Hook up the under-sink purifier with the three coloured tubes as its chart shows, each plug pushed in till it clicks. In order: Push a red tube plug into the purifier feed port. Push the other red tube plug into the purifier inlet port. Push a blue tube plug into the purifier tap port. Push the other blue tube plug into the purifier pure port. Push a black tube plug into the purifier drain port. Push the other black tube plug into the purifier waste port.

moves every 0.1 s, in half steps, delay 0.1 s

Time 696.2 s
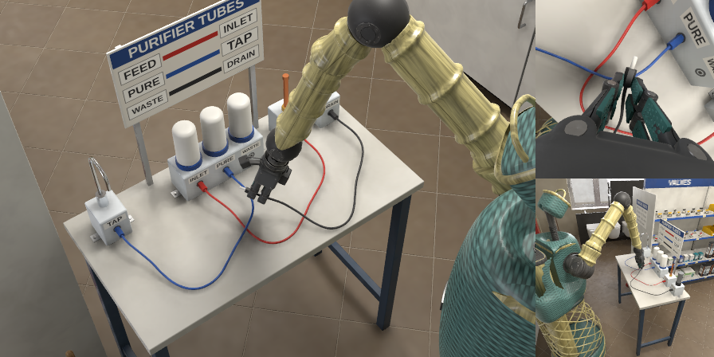C550 R479900579472595513539499592016e542737549

R517504564491532491500
R517506564491534489500
R516506562491534489500
R514506560493532489500
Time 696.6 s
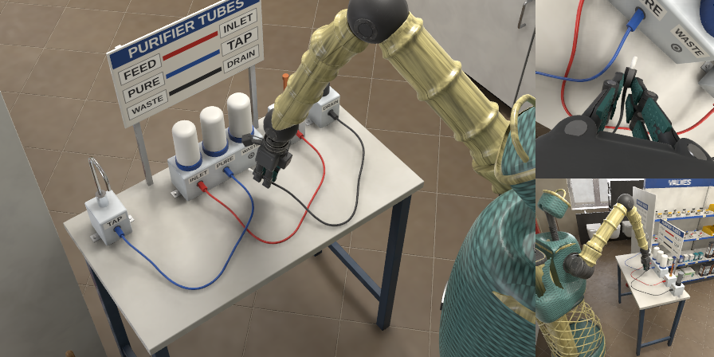C550 R482902593482598511561502579016e541740554

R508512555493532489500
R501522546491532489500
R494526536493528489500
R491526523495524491500
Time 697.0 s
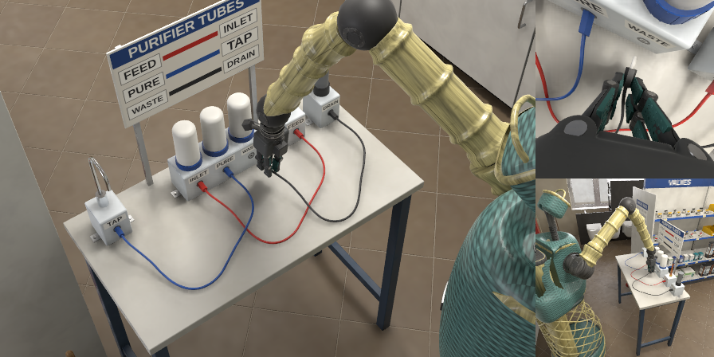C550 R483906604493599508578501563016e535748555

R493518511496516496500
R497508506
R500502502500502500500
hold
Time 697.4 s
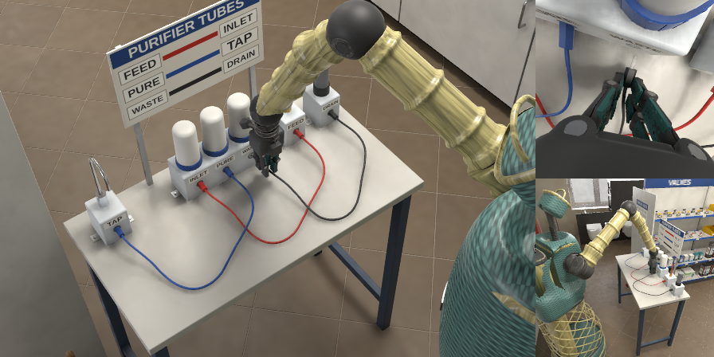C550 R482909606496600506582500557016e532751555

hold
hold
hold
hold
R490498503498498498500
